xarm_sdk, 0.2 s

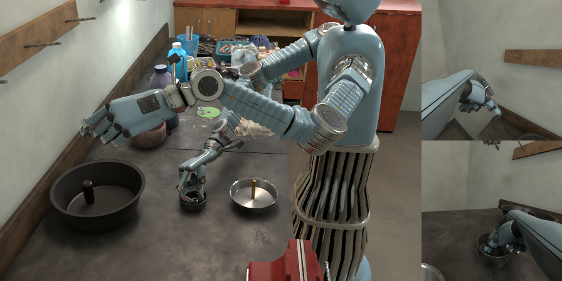R 500 362 35, -22 49 -85, 76 63 17, 5, tips 18 67 128, 16 107 128, 7 71 72, -9 64 63, -22 61 56. L 657 583 388, 57 -36 -74, -66 -74 -15, 22, tips 17 -57 128, 16 -122 128, 7 -68 81, -9 -63 72, -21 -61 62. Camera 343 1293 817, 10 -85 -52, -99 -12 1
right.set_servo_cartesian([499.5, 361.9, 34.7, 169.0, -30.4, 135.0])
right.set_gripper_position(41)
right.move_thumb(18.2, 67.2, 128.4)
right.move_index(16.2, 107.3, 127.8)
right.move_middle(6.5, 70.6, 72.0)
right.move_ring(-9.2, 63.6, 63.4)
right.move_little(-21.5, 61.1, 56.3)
left.set_servo_cartesian([657.4, 583.1, 388.0, -168.6, -40.7, -49.4])
left.set_gripper_position(173)
left.move_thumb(17.5, -56.8, 127.6)
left.move_index(16.3, -122.3, 127.6)
left.move_middle(6.8, -68.2, 81.5)
left.move_ring(-9.1, -62.8, 72.0)
left.move_little(-20.5, -61.2, 62.2)

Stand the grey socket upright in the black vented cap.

right.set_servo_cartesian([498.9, 362.3, 61.3, 169.0, -30.5, 135.0])
right.set_gripper_position(16)
right.move_thumb(17.3, 69.9, 128.2)
right.move_index(16.2, 108.3, 127.7)
right.move_middle(6.5, 68.6, 75.0)
right.move_ring(-9.2, 63.6, 65.4)
right.move_little(-20.5, 61.1, 58.3)
left.set_servo_cartesian([657.2, 582.9, 388.4, -168.6, -40.7, -49.5])
left.set_gripper_position(180)
left.move_thumb(15.8, -55.5, 127.7)
left.move_index(16.3, -122.1, 127.6)
left.move_middle(7.2, -68.9, 81.1)
left.move_ring(-9.2, -62.7, 71.4)
left.move_little(-20.2, -61.3, 61.7)
